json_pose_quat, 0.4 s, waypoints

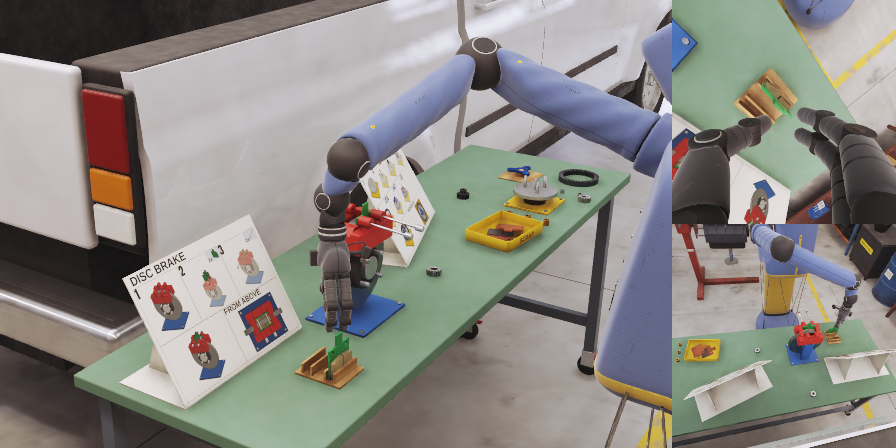R 709 251 144, -10 12 -99, -72 67 16, 31, tips 0 -28 176, 15 26 178, -15 25 178. Base. Camera -343 1772 1125, 52 -76 -38, -82 -57 0
{"arm": {"position": [0.709, 0.251, 0.144], "rotation": [0.022, 0.397, -0.915, -0.076], "gripper": 0.031, "thumb": [0.000, -0.028, 0.176], "index": [0.015, 0.026, 0.178], "middle": [-0.015, 0.025, 0.178]}, "base": [0.000, 0.000, 0.000]}

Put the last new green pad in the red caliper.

{"arm": {"position": [0.709, 0.250, 0.138], "rotation": [0.019, 0.397, -0.915, -0.074], "gripper": 0.029, "thumb": [0.000, -0.025, 0.176], "index": [0.015, 0.024, 0.178], "middle": [-0.015, 0.023, 0.178]}}
